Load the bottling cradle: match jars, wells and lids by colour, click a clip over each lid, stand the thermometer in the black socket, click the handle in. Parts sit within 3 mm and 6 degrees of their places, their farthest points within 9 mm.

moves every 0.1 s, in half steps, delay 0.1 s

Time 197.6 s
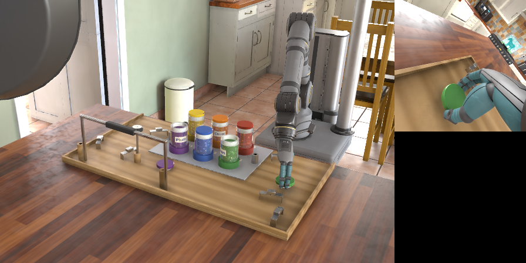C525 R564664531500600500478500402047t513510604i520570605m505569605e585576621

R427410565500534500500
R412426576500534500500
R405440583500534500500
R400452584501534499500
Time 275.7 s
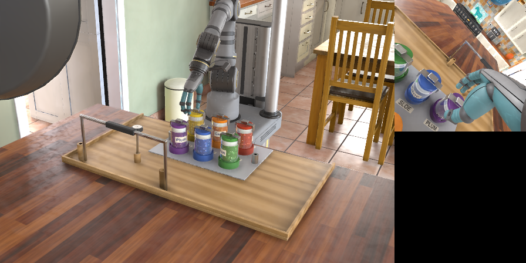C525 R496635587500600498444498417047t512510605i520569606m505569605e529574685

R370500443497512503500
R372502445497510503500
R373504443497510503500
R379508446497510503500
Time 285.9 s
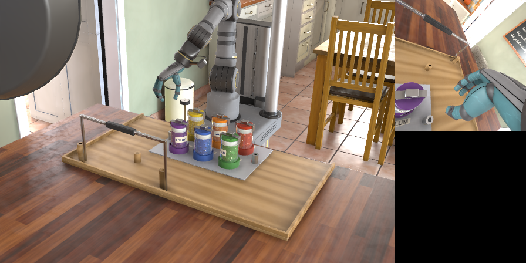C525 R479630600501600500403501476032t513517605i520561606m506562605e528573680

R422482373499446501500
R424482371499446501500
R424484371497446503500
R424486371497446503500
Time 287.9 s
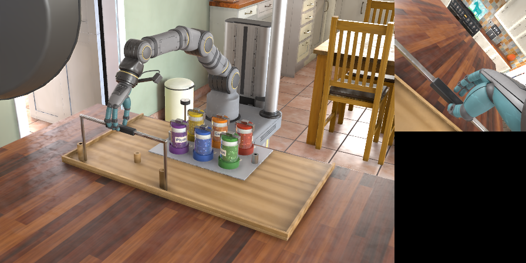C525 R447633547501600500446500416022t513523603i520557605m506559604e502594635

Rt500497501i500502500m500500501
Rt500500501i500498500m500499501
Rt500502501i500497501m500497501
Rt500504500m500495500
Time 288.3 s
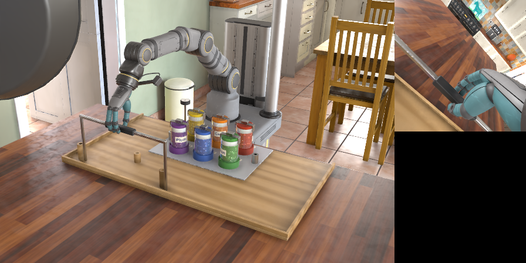C525 R447634547501600500446500416022t513522604i520556605m506558605e502594635

Rt500505500i500495500m500495500
Rt500505500i500494500m500495500
Rt500499500i500499500m500495500
Rt500504499i499497499m500499499
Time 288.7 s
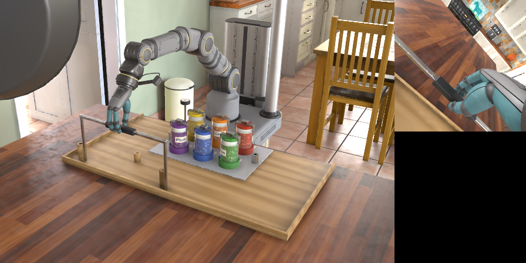C525 R447634547501600500446500416015t513525605i520552606m506552606e502594635

Rt501512496i499495498m499497498
Rt501518494i499493497m499495497
Rt502518494i499492497m499494497
R500496503i499491497m500493497
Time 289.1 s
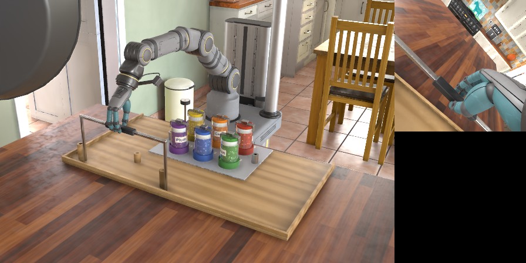C525 R447634547501600500446500416013t513527604i520552605m505552605e502594635

R500474503
R504448504
R521416513
R544396527500498500500
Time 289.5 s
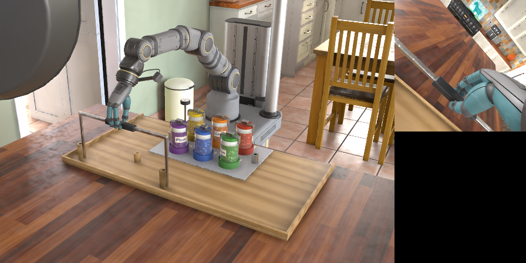C525 R448630547501600500446500416012t513527604i521551605m506552605e502594635

R571392544
R590400556
R607416565500498500500
R614428569
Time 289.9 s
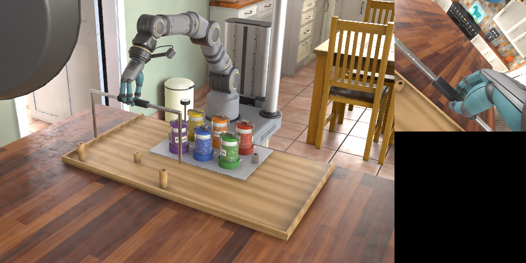C525 R458613553500600500446500416012t513527604i521551605m506552605e508586641

R619440572
R620448574
R622456575501498499500
R625464575
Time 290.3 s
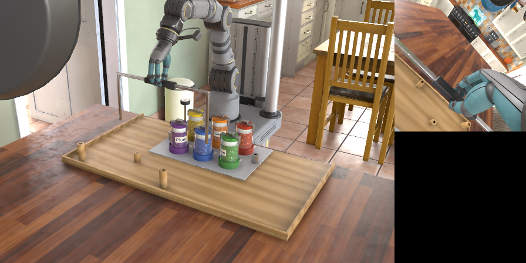C525 R475605563500600500447500415012t513527604i521551605m506552605e519576656

R626476577
R626492577500498500500
R621518574500498500500
R612548568
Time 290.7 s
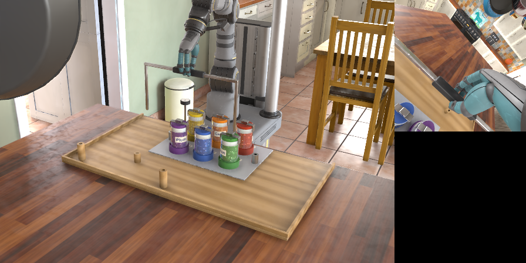C525 R495600575500600500448500415012t513527604i521551605m506552605e527573672

R590582556501498499500
R565606541501498499500
R539606524
R519590512
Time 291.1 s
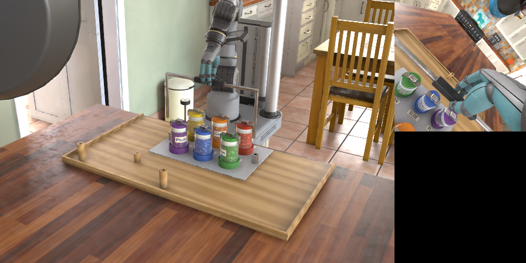C525 R512613585500600500448500414012t513527604i521551605m506552605e532574686

R508558506
hold
hold
hold
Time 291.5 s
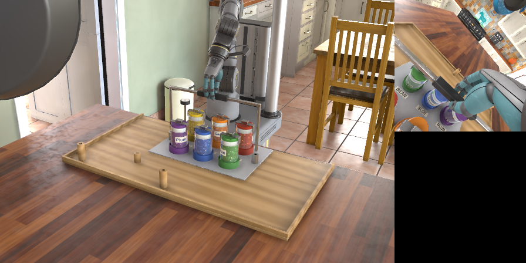C525 R514623587500600500449500414012t513527604i521551605m506552605e533574689

hold
R499502499500502500500
R497508497500504500500
R497510497
R499512499
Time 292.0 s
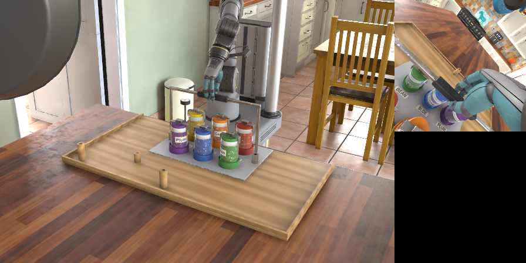C525 R514624586500600500448500415012t513527604i521551605m506552605e533574689

R497510500
R497510500
hold
hold
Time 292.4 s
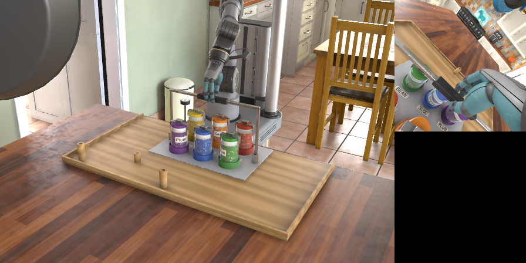C525 R514625586500600500447500415012t513527604i521551605m506552605e533574688

hold
hold
R499498501497502500500
R497496503
R499498501
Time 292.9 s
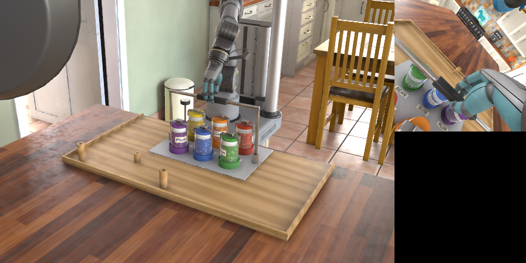C525 R514626587500600499447499415012t513527604i521551605m506552605e533574688

R499500499500500503500
R500502497
R500504497501500504500
hold
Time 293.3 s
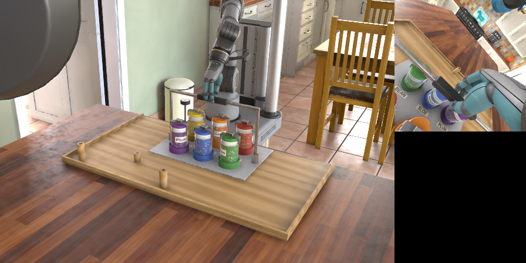C525 R514626586499600499447499415012t513527604i521551605m506552605e533574689

hold
hold
R499498499
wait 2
R499510501t504524490i497487495m499489495
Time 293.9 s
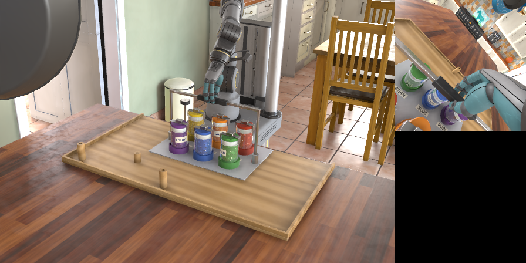C525 R514626586498600499447498416012t513527604i521551605m506552605e533574688

R499520501t505528487i497485494m499487494
R499528501t505529487i497484494
R497530500
R497528500
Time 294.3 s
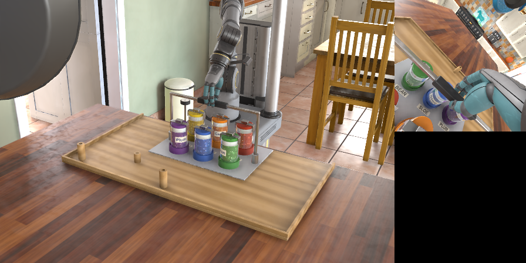C525 R514629586498600499447498415012t513527604i521551605m505552605e533574688

R497526500
R499522499
R497524500
R499524499
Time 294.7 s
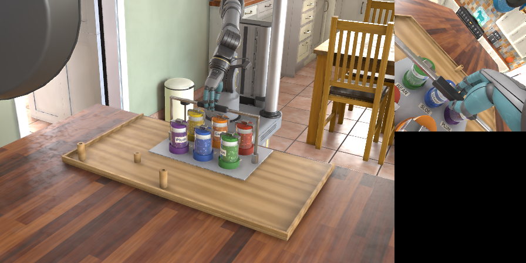C525 R514632586498600498447498416011t513527604i521551605m506551605e534574688

hold
Rt503528487i497486494m499487494
R497518500
R497510500
R497502500
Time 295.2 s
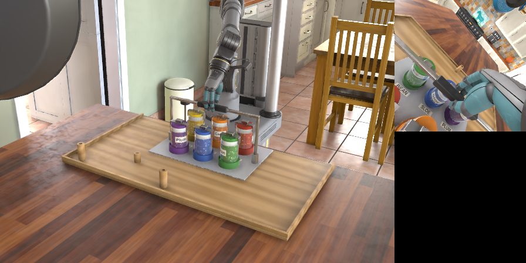C525 R514633586498600498447497415011t513527604i521550605m505551604e534574688

R497494500
R497488500
R497488500
hold
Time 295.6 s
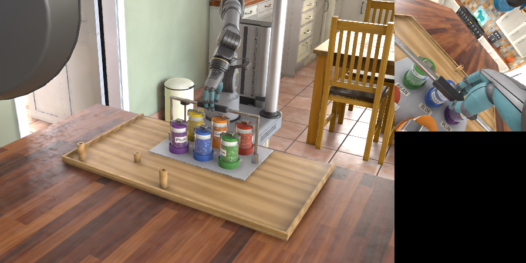C525 R514633586498600499447498416011t513527604i521550605m505551605e534574688

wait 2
R497494500t501515495i498493498m499493497
R497496500t500501500i500500501m500499500
R497498500t500499500i500501500m500501500
Rt500499499i500501499m500502499
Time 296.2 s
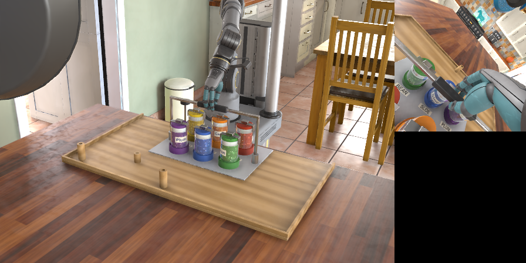C525 R514632586498600499447498415014t513525605i520552606m505552605e534574688

Rt500499499i500502499m500502499
R500498500t500498500i500503500m500503500
R500482500t500492500i500508500m500508501
R499462501t500493500i500508500
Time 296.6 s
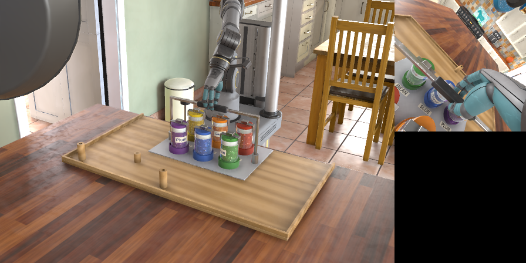C525 R514632586498600499447498416020t513523604i520554605m505555605e534574688

R503434509
R509414519t500499500e496506525
R523414542
R535430561
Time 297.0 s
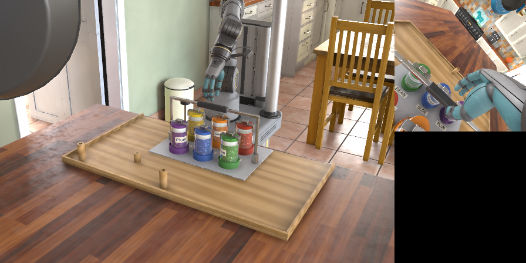C525 R515624587498600499447498416032t512517604i520561605m505561605e534574690

R537452566
R533470559
R520486539
R509494519
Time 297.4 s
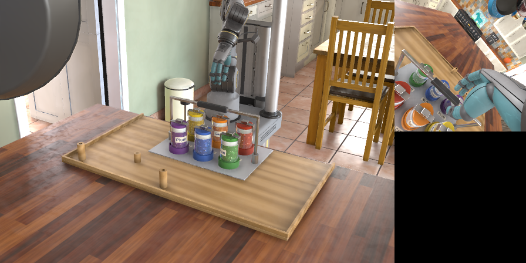C525 R521614598498600499447498415032t512517604i520561605m505561605e535577699

hold
hold
hold
hold
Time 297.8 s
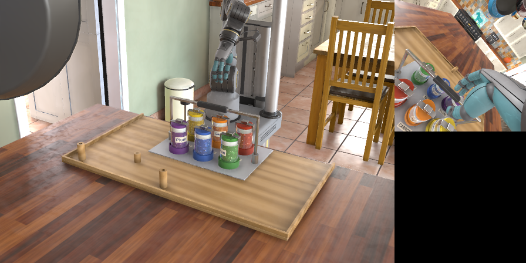C525 R522613599498600499447498415032t512517604i520561605m505561605e535578701

hold
hold
hold
hold
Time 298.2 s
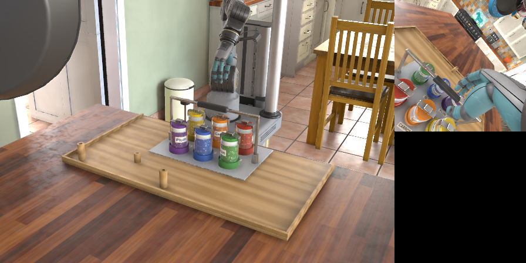C525 R522613599498600499447498415032t512517604i520561605m505561605e535578701

hold
hold
hold
hold
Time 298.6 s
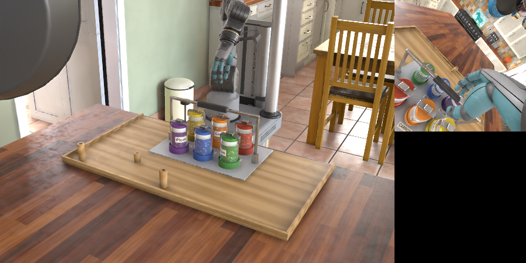C525 R522613599498600499447498415032t512517604i520561605m505561605e535578701

done
